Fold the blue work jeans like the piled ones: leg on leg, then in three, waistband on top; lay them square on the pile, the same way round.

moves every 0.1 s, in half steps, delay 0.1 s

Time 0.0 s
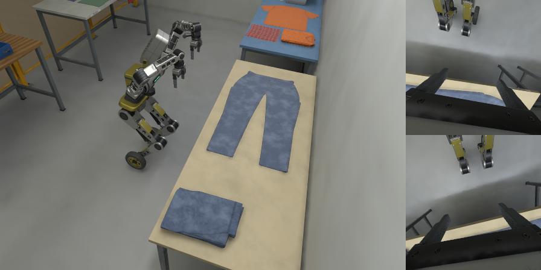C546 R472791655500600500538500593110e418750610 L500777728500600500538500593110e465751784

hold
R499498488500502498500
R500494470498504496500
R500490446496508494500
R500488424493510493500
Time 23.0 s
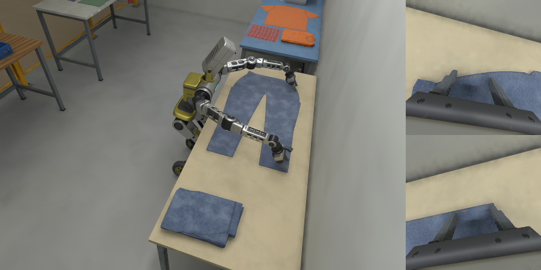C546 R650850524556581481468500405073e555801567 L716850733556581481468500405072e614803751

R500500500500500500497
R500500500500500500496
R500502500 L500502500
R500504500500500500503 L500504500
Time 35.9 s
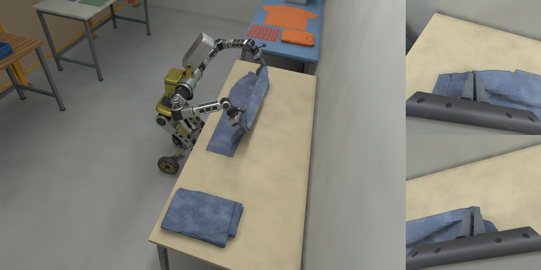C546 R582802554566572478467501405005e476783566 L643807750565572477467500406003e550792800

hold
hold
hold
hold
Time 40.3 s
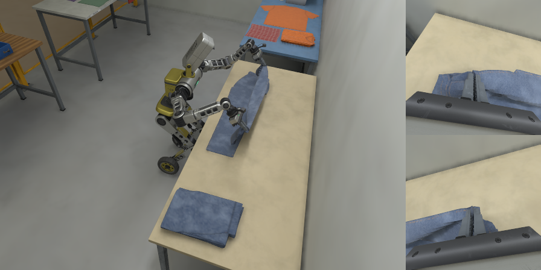C546 R581802554566572478468501405005e480792563 L643807750565572477467500406003e567825782

Re514526497
Re514530497
Re518526499
Re520528500
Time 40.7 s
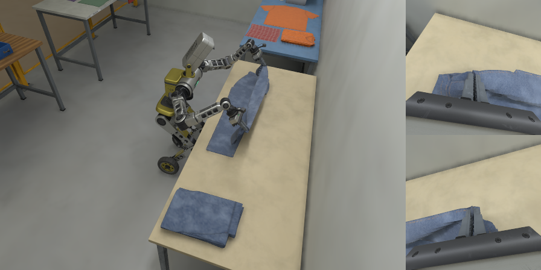C546 R581802554566572478467501405005e483798563 L643807750565572477467500406003e567825782

Re520528500
Re518530500
Re522528502
Re524532504
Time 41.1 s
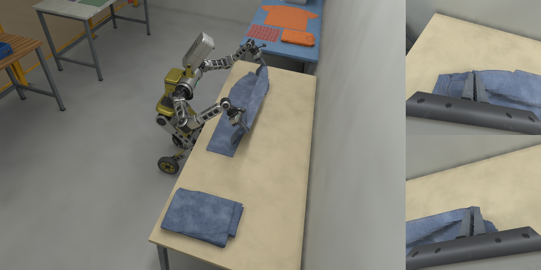C546 R582801554566572478468501405005e487804563 L643807750565572477467500406003e567825782

Re527532506 Le502500498
Re531532509
Re529532510
Re535534513
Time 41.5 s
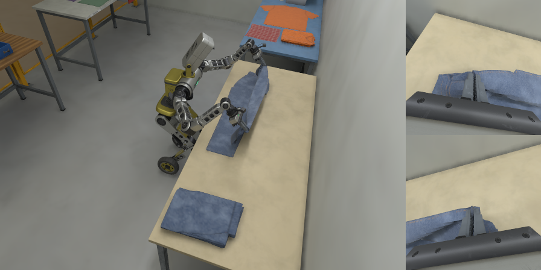C546 R582801554566572478468501405005e493811564 L643807750565572477467500406003e568825781

Re540534517
Re540532519
Re540530521
Re542530525
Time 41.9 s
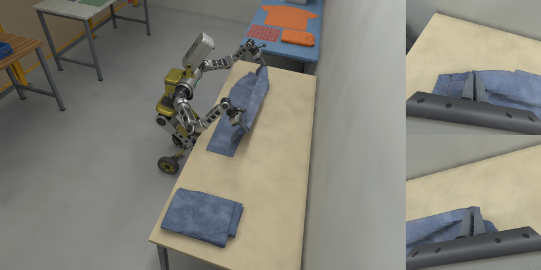C546 R582802554566572478468501405005e500818567 L643807750565572477467500406003e568825781

Re542526527
R498500500498500494500e526528520 L500500502498500494500
R498502498495500488500e505534512 L498500502495500488500
R496502498492502481500 L498498502494500480500
